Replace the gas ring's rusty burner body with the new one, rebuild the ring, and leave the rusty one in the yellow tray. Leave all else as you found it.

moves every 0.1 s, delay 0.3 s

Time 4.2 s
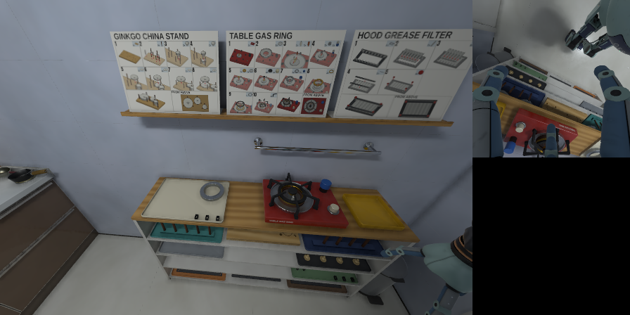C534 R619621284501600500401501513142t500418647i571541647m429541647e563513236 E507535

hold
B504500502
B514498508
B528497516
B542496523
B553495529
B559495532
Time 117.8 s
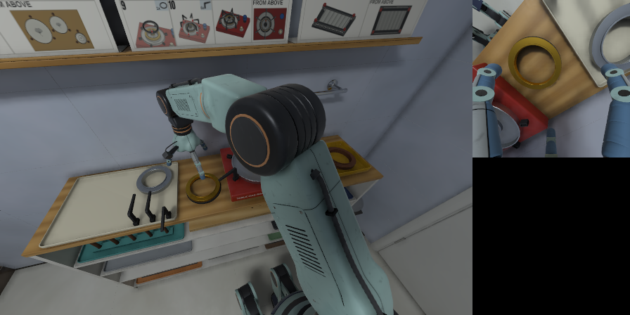C545 R458614356501600500444500583142t500411643i577545642m423544643e516531292 E477545

R480506498
hold
R499501500
R500500500500501500500
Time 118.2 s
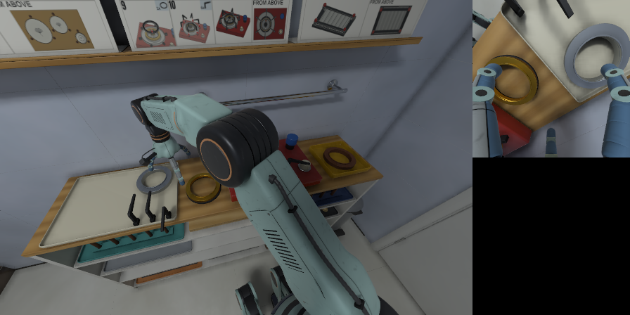C545 R441619354501600500445500584142t500411643i577545642m423544643e504541295 E477545

R500500500
hold
hold
B500502500
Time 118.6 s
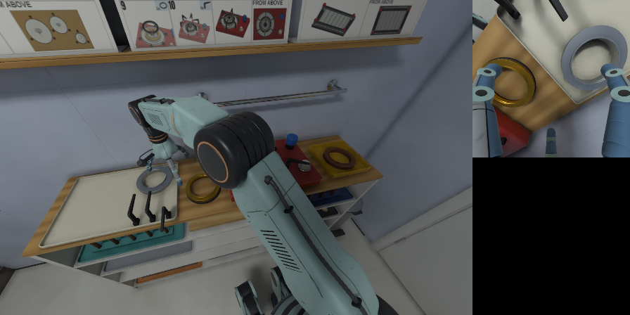C545 R440620354501600500446500584142t500411643i577545642m423544643e502543296 E477545

B501508500
B503516500
B504523500
B505529500
B505532500
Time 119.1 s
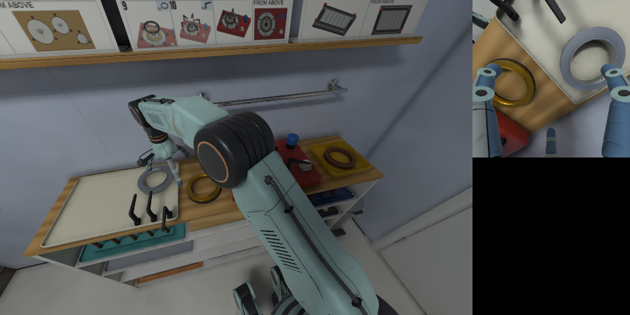C545 R440620354500600500446500584142t500411643i577545642m423544643e502543296 E477545

B505531500
B505529500
B504525499
B503519499
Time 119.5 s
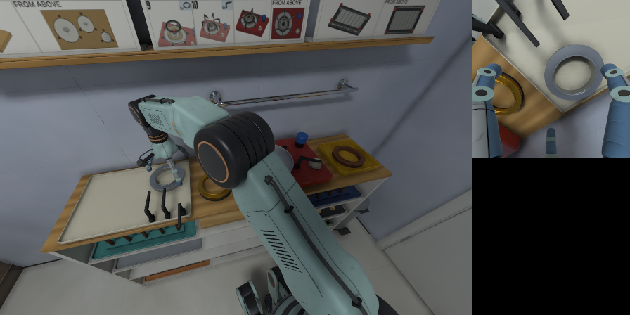C545 R440620354501600500446500584142t500411643i577545642m423544643e504543296 E477545

B502511500
hold
hold
hold
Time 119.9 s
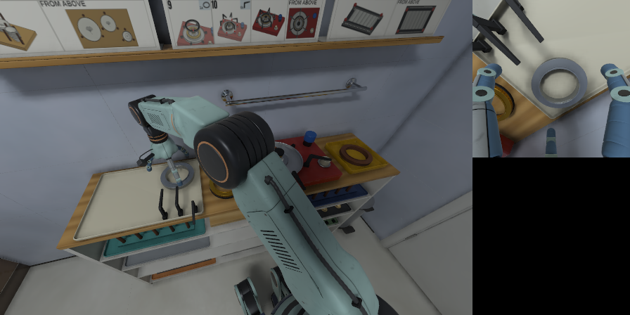C545 R440620354501600500446500584142t500411643i577545642m423544643e503543296 E477545

hold
hold
hold
R499508507
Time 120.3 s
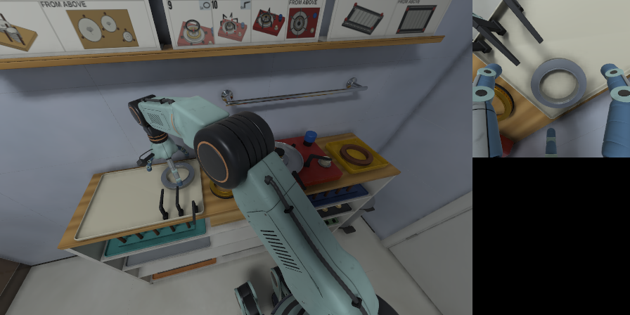C545 R440620354501600500446500584142t500411643i577545642m423544643e502543296 E477545

R497517514
R496520517
R497516515501499500500
R498509508
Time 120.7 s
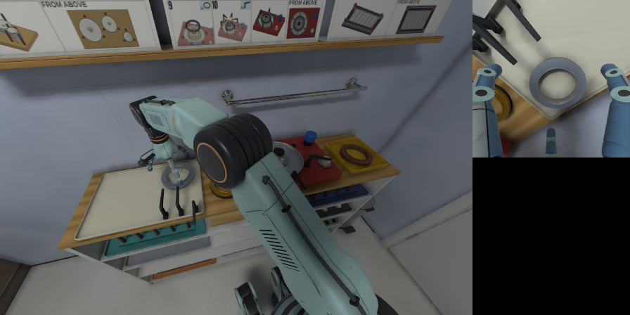C545 R439622356501600500446500584142t500411643i577545642m423544643e502544297 E477545

hold
hold
R500500500
R500502501
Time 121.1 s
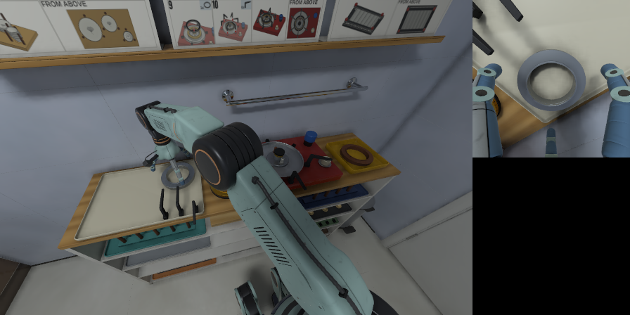C545 R438628361501600501445500584142t500411643i577545642m423544643e499551300 E477545

R501511502
R502521503
R501525503
R500521501t500507504i496497503m505498503
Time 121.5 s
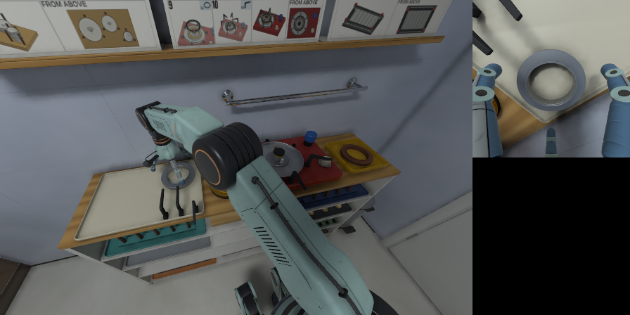C545 R438628361501600501445500584142t500411643i577545642m423544643e499551300 E477545

R500514500
Ri496497503m505498503
R501501500i495497502m504497502
Ri495497501m504497501
